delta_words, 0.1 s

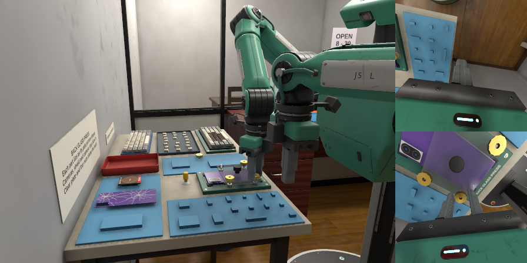R 161 333 719, 0 100 0, 64 0 77, 30. L 180 240 506, -1 100 0, 15 0 -99, 0. Base. Camera 377, 0 27 96, 100 1 0

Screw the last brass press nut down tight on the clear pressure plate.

R up 1 tipaway 0 open 8 L right 0 open 1 B500500500
